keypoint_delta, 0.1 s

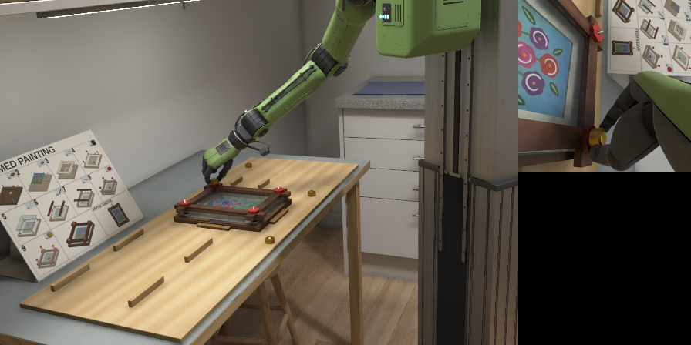R -180 568 1766, -29 83 47, -85 0 -53, 8, tips 15 30 124, 15 62 125, 7 43 71, -10 40 63. Base. Camera 648, -2 30 95, 100 7 0

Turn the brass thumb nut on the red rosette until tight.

R471493501553512487562512512t502515495i503483494m500500498r500500498 B500500500
